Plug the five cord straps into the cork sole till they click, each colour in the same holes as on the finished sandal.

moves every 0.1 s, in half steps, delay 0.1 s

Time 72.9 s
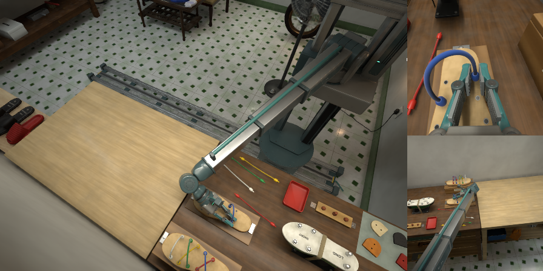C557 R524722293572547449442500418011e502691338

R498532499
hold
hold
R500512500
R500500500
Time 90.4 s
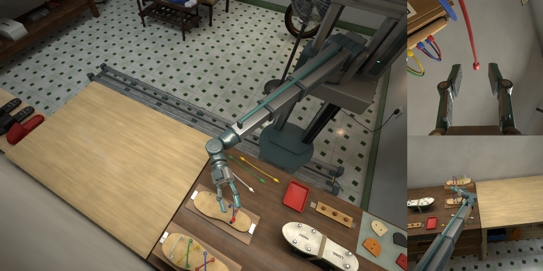C557 R521689299521502402586452517042e529683369

R506498485499500502486
R510496468497498503500
R513496456
R511498455
R508500469
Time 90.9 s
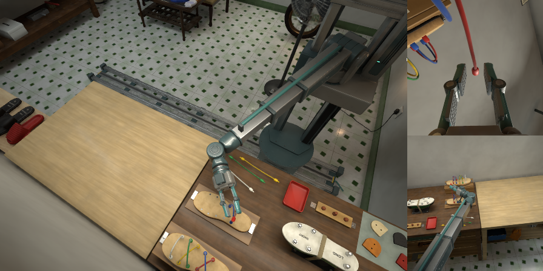C557 R523688293522501402586453519028e530683363

R505500481500502500472
hold
hold
hold
hold
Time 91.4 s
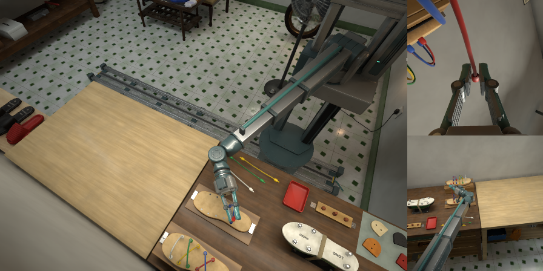C557 R523688290521501402586453518011e531683361

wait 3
R498500499501498498500
R492506503511496483500
R481514510521494463500
R469524518535490436500
R459532523545488415500
